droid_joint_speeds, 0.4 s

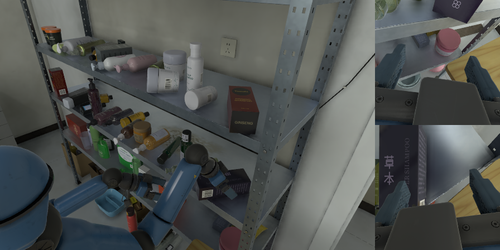R joints -2 29 103 -15 -99 23, 666 -255 1091, 53 -24 -81, -46 -89 -4, 94. L joints -25 -1 112 12 -52 -6, 549 -39 999, 71 -51 -48, -53 -84 10, 94. Torso joints 723. Camera 73 -579 1750, 64 57 -52, 67 -74 2

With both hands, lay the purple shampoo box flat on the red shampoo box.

[-0.25, 0.39, -0.89, -0.43, 0.43, 0.58, 0.00, -0.12, 0.28, -0.71, 0.46, 1.09, -0.67, 0.00, 0.000]
